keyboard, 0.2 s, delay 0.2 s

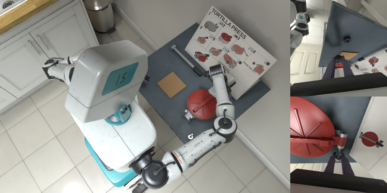R 389 1209 448, 40 88 -25, 77 -18 62, 22. L -39 1177 577, 70 64 -31, 41 0 91, 24. Base. Camera 1241, -4 93 37, 100 4 0

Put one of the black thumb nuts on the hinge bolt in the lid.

R> a6 w7 x22 L> x24
